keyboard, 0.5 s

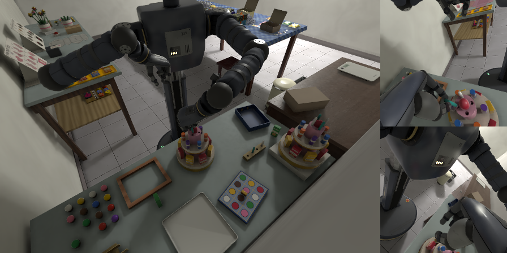R -143 386 625, 0 100 0, 68 0 73, 7, tips 15 31 125, 15 62 126, 6 44 74, -9 40 66, -21 39 60. L -22 490 469, 6 98 21, 99 -3 -16, 0, tips 15 -37 124, 16 -56 126, 6 -44 69, -10 -41 61, -21 -40 55. Base. Camera 740, -4 73 69, 100 5 0

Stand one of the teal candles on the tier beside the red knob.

R> x1 L> a1 f15 i1
